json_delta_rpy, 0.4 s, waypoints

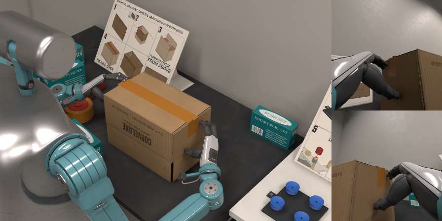R 527 -142 937, 22 92 -31, 71 7 70, 84, tips 12 -2 124, 19 98 125, 4 96 125. L 475 188 937, 48 -82 -32, -70 -13 -70, 83, tips 12 2 124, 20 -97 126, 4 -95 126. Base. Camera -268 -963 1984, 49 60 -64, 77 -64 0

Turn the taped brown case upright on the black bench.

{"right": {"position": {"x": 6.9, "y": 7.2, "z": 43.5}, "rotation": {"roll": 3.2, "pitch": 17.1, "yaw": 5.0}, "grip": 0.86, "thumb": {"thumb_x": 4.7, "thumb_y": 0.7, "thumb_z": -0.1}, "index": {"index_x": 3.0, "index_y": -3.2, "index_z": 1.0}, "middle": {"middle_x": 0.0, "middle_y": -0.3, "middle_z": 0.0}}, "left": {"position": {"x": 8.7, "y": -1.5, "z": 43.1}, "rotation": {"roll": -8.7, "pitch": 15.5, "yaw": -5.1}, "grip": 0.66, "thumb": {"thumb_x": 3.4, "thumb_y": -11.1, "thumb_z": 1.9}, "index": {"index_x": 0.5, "index_y": 6.4, "index_z": 1.1}, "middle": {"middle_x": 0.0, "middle_y": 3.0, "middle_z": 0.0}}}
